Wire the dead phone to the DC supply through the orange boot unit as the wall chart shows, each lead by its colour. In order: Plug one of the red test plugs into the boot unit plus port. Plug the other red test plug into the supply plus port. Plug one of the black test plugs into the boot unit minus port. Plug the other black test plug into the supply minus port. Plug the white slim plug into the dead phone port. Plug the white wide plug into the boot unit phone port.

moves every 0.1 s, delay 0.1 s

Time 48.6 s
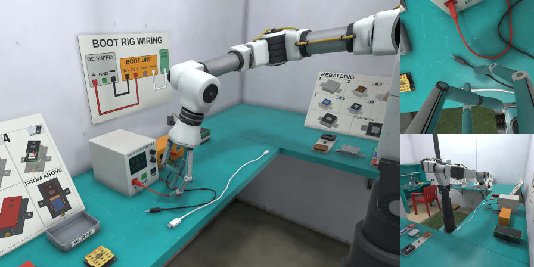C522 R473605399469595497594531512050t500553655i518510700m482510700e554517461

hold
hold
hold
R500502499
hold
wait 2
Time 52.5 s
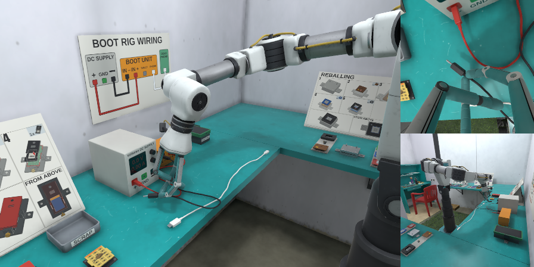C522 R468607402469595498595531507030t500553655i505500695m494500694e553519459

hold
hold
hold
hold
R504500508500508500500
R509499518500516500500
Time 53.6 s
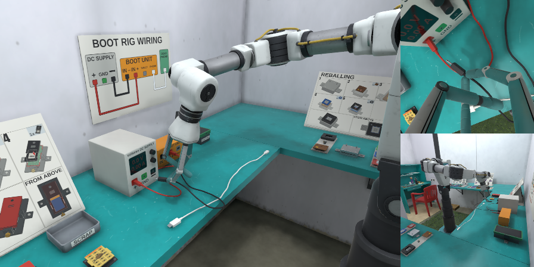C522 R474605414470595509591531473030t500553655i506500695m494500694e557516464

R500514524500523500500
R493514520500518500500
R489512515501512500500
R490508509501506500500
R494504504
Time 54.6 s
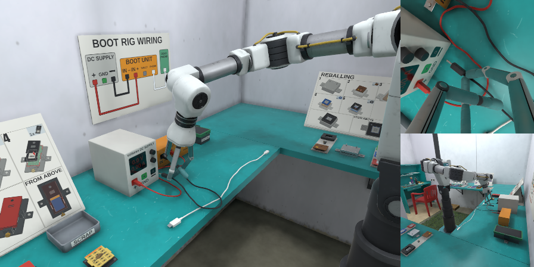C522 R471610426474595517580531449030t500553655i506500695m494500694e557519463

R484501509500499500500
R486501508
R489501506500500501500
R490501506501501503500
R491501506503502505500
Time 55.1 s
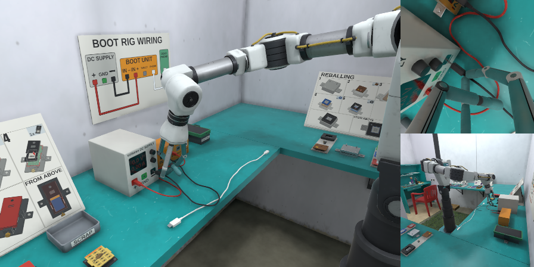C522 R465610430473595517580532449030t500553655i505501695m494500694e555519462

R491501506505503507500
R490500507506504508500
R490500507506504509500
R489498509505503507500
R488498510504502505500
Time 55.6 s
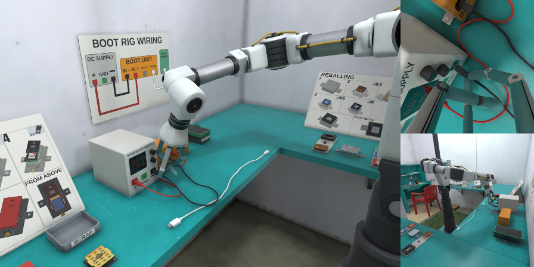C522 R463610432465590525574543448035t500553655i505508695m494507695e555519462

R488497510i485489493m515489493
R490497510i485488493m515488493
R491497509
R492498508
R494498506
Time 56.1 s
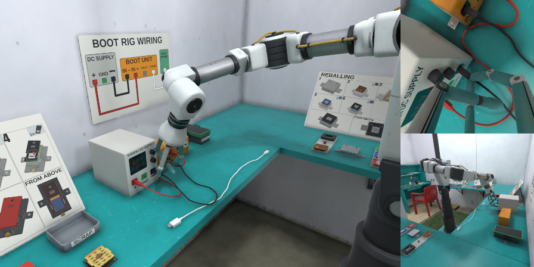C522 R461609433464590526573544448039t500553655i505510696m494510696e555519461

R494498505
R497501502
R501504499
R505506495
R508506493
R506505494
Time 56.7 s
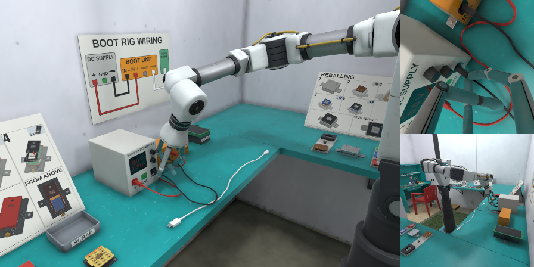C522 R463610432463589527572545448031t500553655i505502695m494502695e555519462

R504503495
hold
hold
hold
Ri513508501m487508501
Ri512507501m488507501
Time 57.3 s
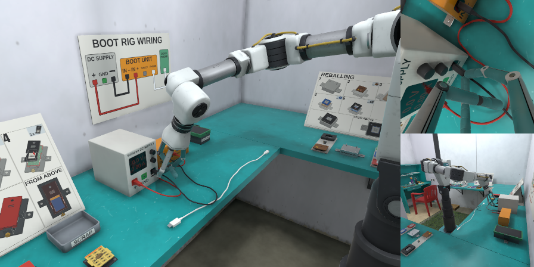C522 R463610431463589527572546448030t500553655i505499694m494499694e555520462

Ri513507501m488507501
Ri511507502m490507502
Ri503505503m497504503
Ri499503503m500503503
Ri496500502m503500502
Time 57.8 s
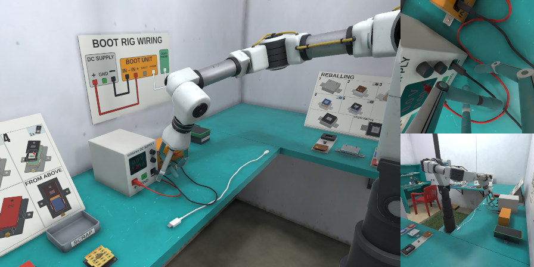C522 R464610431463589527572546448053t500553655i520510698m480510698e555520462

Ri497499501m503500501
Ri499500501m502500501
hold
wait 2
R511493497
R523485496500501500500e520487521
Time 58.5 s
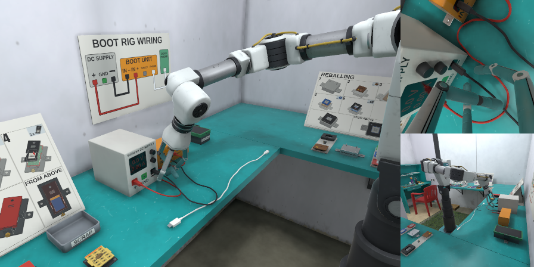C522 R464610431463589527572546448050t500553655i518510699m483510699e556519462

R538481501499509499500e525484525
R548482508498519498500
R554486518498526498500
R556489525498530498500
R557492530498531498500
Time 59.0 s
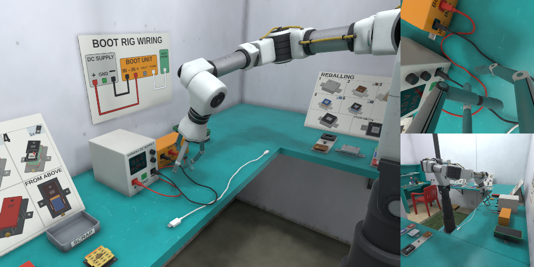C522 R482603435470590532560544433050t500553655i518510699m483510699e564515470

R557495532498532497500
R557497535498532497500e545498527
R556498536498532498500e549498527
R555498537497532499500e553498526
R555499537497531499500
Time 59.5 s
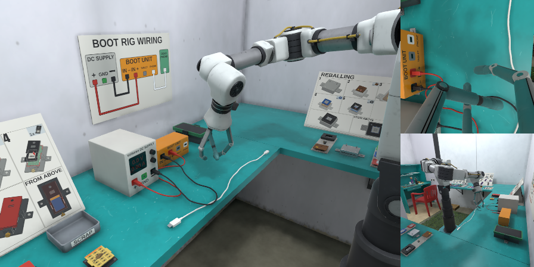C522 R508601450489592538523540411049t500553655i518510699m483510699e580514479

R555499537497531499500
R555499538497531499500
R555500538497532499500
R554501538498531499500
R551501536498530500500e564496511
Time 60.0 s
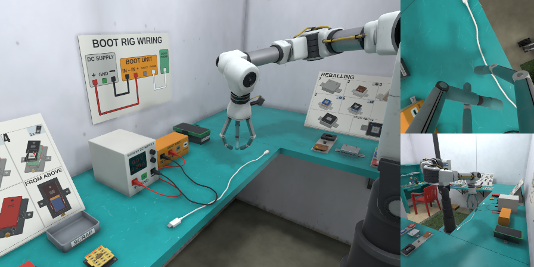C522 R534601467507594534480535408049t500553655i518510699m483510699e602515487

R548502533498527500500
R543504529498524501500
R537507526498521501500
R530510522499517501500
R523512517499513500500
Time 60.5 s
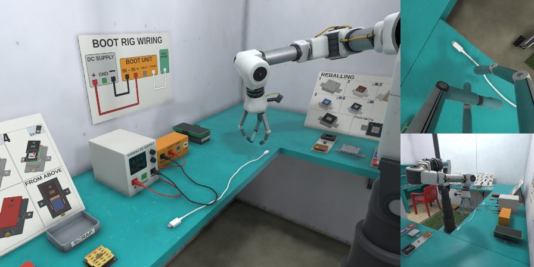C522 R554602480517595526447531421049t500553655i518510699m483510699e622514489

R514509510500508500500
hold
hold
hold
hold
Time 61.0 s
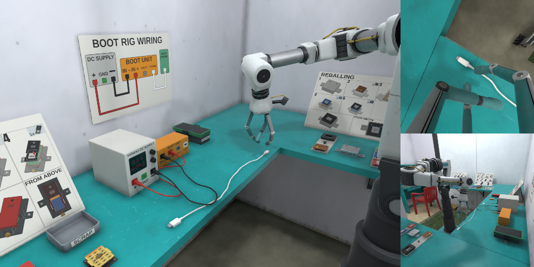C522 R559605484519595524440531426049t500553655i518510699m483510699e625515488

hold
hold
R499500498
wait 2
R503510501
R506519504
R508526506
R507527506
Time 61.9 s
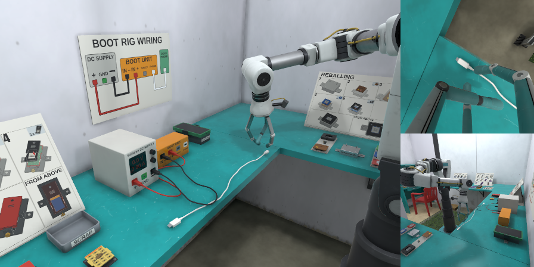C522 R560610485519595524440531426049t500553655i518510699m483510699e626517488

R505526504
R503523502
R501519500
R500515499
hold
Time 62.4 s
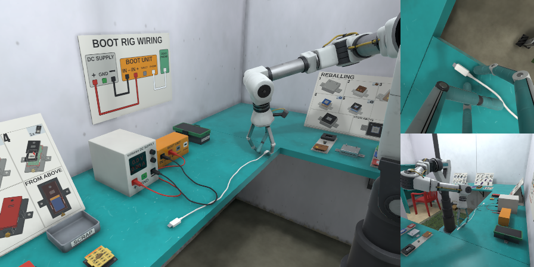C522 R561619487519595524440531426049t500553655i518509699m483509699e627520488

R500505498
Ri499503501m499503501
Ri499504502m499504502
Ri499506503m499506503
Ri499508503m499508503
Ri478491492m522491492
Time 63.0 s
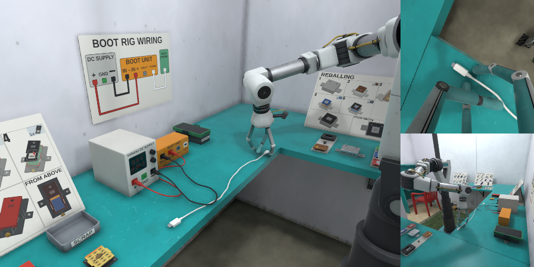C522 R561619487519595524440531426048t500553655i517509700m483509700e627520487

Rm522490492
Ri486491494m515491494
Ri489498496m511498496
Ri486499495m512499495
Ri484498494m514498495
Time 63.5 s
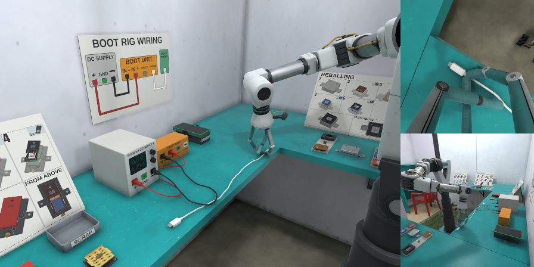C522 R561620487519595524440531426030t500553655i505501695m495501695e627521487

Ri483496493
hold
hold
hold
R499491498e510492501
R499481499
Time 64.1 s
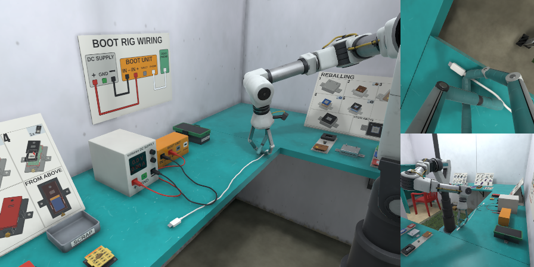C522 R561620487519595524440531426029t500553655i504501695m495501695e626520488

R497472499500496500500
R495469500500491500500
R493469501500487499500
R491473501500487499500
R492482500500490499500
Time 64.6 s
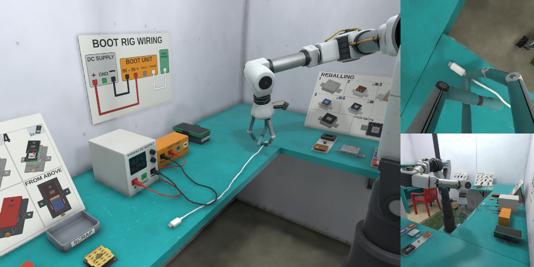C522 R560608488517595526448531420029t500553655i504501695m495501695e628515488

hold
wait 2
R500500499
hold
R496499500500496500500
R489498502500489500500
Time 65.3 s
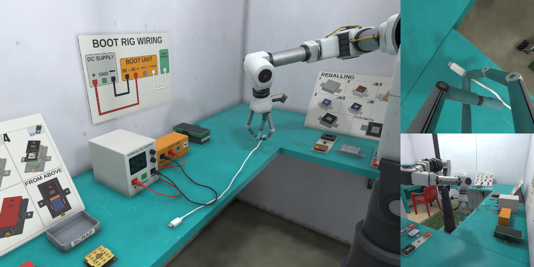C522 R558605488516595527454531417029t500553655i504501695m495501695e628514489

R482496505500482500500
R479496506500478500500
R478496507500477501500
R478497507500477501500
R478497507500477500500e508495500
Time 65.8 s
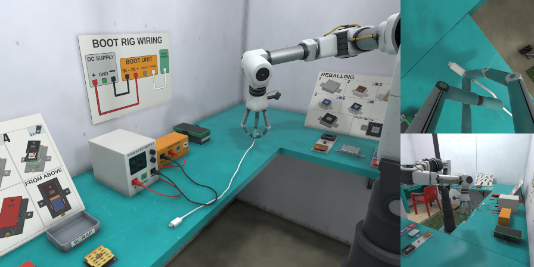C522 R550603492507595530478531407029t500553655i504501695m495501695e626513489

R478497507500477500500e508494500
R478498507501477500500
R478499507501477501500
R478501507500477501500
R478501508500477500500
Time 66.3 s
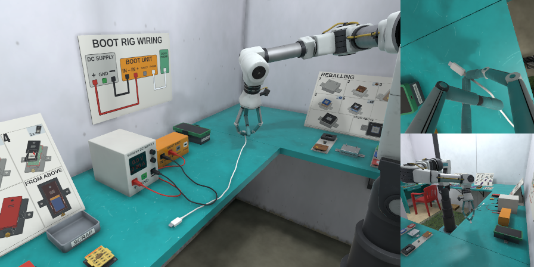C522 R540602495497595531511531406029t500553655i504501695m495501695e624511489

R478502508500477500500
R478504508500476500500
R479505509500477501500
R479507509500477501500
R480508509500477501500
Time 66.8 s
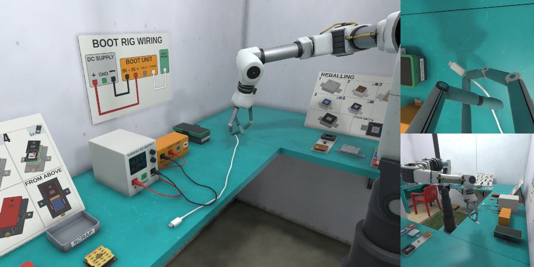C522 R530604500486595528542531415029t500553655i504501695m495501695e622512489

R480509510500477500500
R481510510500477500500
R481510511501477500500e502503500
R482510511501479501500
R483508511500484501500
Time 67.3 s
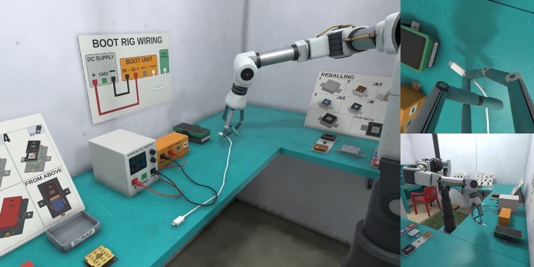C522 R521608504478595522569531434029t500553655i504501695m495501696e619513489

R486506509500491501500
R492504504500496500500
R496502500
hold
hold
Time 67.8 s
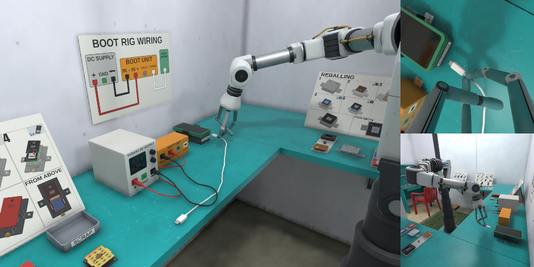C522 R516610508475595519576531442029t500553655i504501695m495501696e617514489

hold
hold
hold
R501500498
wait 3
R493501503500496500500
R487501508500492500500
R485502509
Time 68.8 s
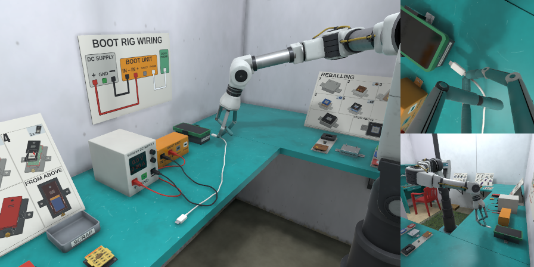C522 R514610509475595518578531445029t500553655i504501695m495501696e616514489

R488501508500496500500
R490501505
R491500505
R491500504500502500500
R490499504501503500500
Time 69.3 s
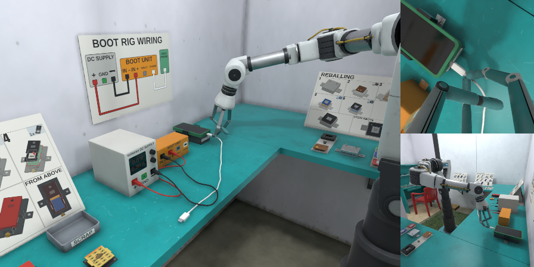C522 R510610512475595517579530447031t500553655i504504696m494503696e612516488

R490498505501504501500
R489497506501504501500
R489497507500504501500i485489492m515492494
R488496507500504501500m515489493
R489496506i484486491
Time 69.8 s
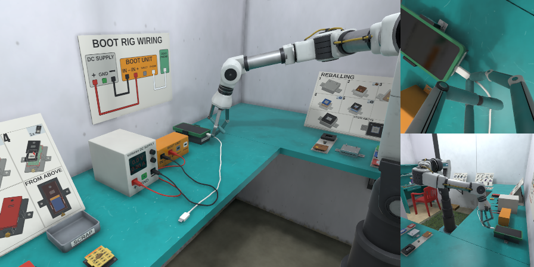C522 R508610514476595518577530443038t500553655i504510697m494510697e608516488

R491495505i485485491m514486493
R493495503
R493495503
R493495503
R494496502
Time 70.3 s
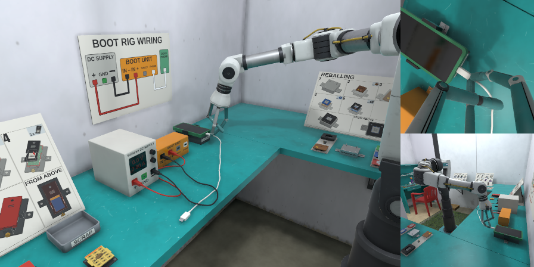C522 R507609515477596518576529442038t500553655i504511697m494511697e607515488

R497499499
R501502496
R506505492
R509505491
R507504492
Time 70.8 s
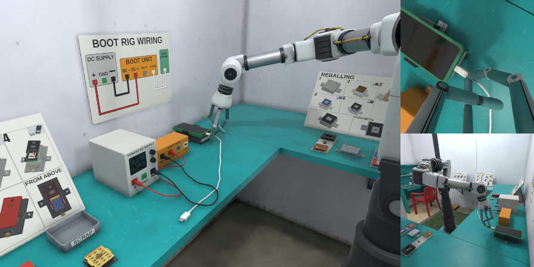C522 R509610513476595518576531442030t500553655i505501695m495501696e610516488

hold
R502501496
hold
hold
hold
Ri513508501m487508501
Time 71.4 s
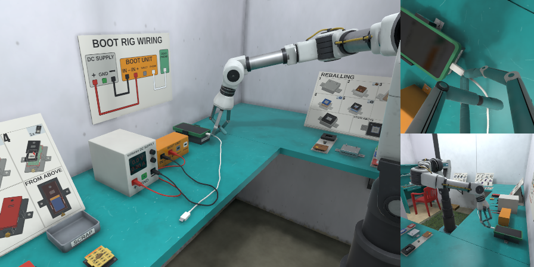C522 R510610512475595519575531442030t500553655i505497695m495497695e611516488

Ri512507501m488508501
Ri513507501m488508501
Ri511507502m490507502
Ri504505503m497505503
Ri500504503m500503503
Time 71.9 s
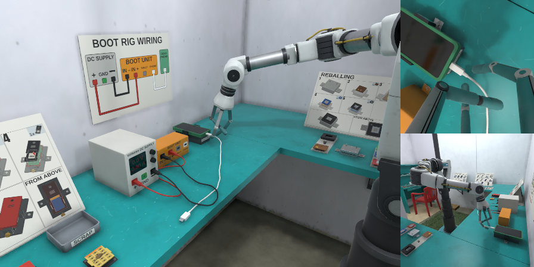C522 R510610512475595519575531442053t500553655i521509697m479509697e611516488

Ri497501503m503501502
Rm503500501
Ri498500501
hold
hold
R505493489
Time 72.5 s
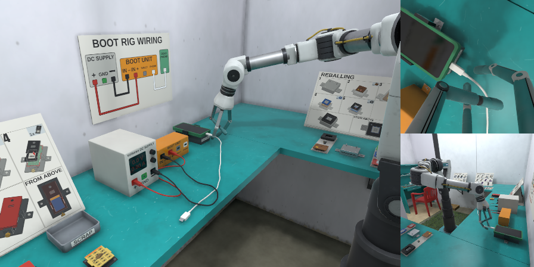C522 R510610512475595519575531442049t500553655i517510700m483510700e611516488

R510486478500499500500
R511481464500492500500
R508482452500484500500
R502486443500477499500e517495501
R497489438500473499500e512495501
